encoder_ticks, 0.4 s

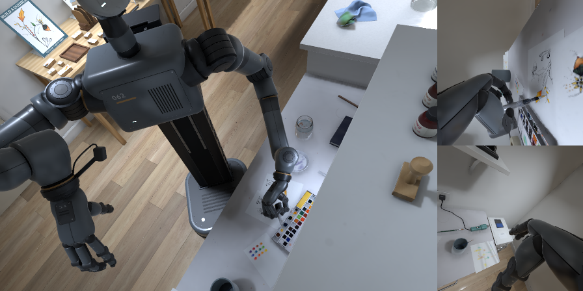R joints 76 69 -42 116 -107 94 -121, 494 -107 1258, 0 0 -100, 100 0 0, 96, tips 17 -13 122, 29 106 123, 6 107 125, -18 107 121. L joints -32 31 -11 94 -56 25 13, 404 286 795, 74 13 -66, -30 94 -15, 1, tips 17 -33 108, 25 -57 109, 6 -44 69, -13 -41 62. Torso joints 755. Base. Camera 710 230 1796, -56 -9 -82, 17 96 -22
2908,2838,1574,3367,836,3117,674,96,17,-13,122,29,106,123,6,107,125,-18,107,121,1683,2396,1925,3112,1417,2338,2191,1,17,-33,108,25,-57,109,6,-44,69,-13,-41,62,755,0,0,2048

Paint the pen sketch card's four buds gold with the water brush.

2908,2839,1574,3367,836,3117,673,96,17,-13,122,29,106,124,6,107,125,-18,107,121,1687,2393,1922,3107,1416,2336,2190,0,18,-36,107,25,-55,108,6,-44,70,-13,-41,62,755,0,0,2048
